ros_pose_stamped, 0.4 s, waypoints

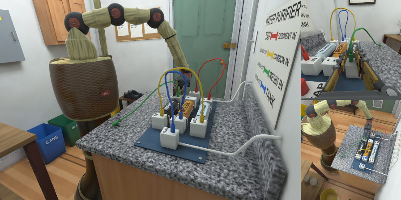R 541 249 89, 33 -94 -11, -94 -34 3, 27. Base. Camera 955 -459 357, -62 70 -36, 76 64 -6
pose: {position: {x: 0.5415, y: 0.2489, z: 0.0892}, orientation: {x: 0.615, y: -0.421, z: 0.539, w: 0.391}}
gripper: {position: 0.0268}
base: {forward: 0.0000, left: 0.0000, turn_left: 0.000}

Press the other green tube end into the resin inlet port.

pose: {position: {x: 0.5378, y: 0.2585, z: 0.0888}, orientation: {x: 0.615, y: -0.421, z: 0.539, w: 0.391}}
gripper: {position: 0.0282}
base: {forward: 0.0001, left: 0.0002, turn_left: 0.000}
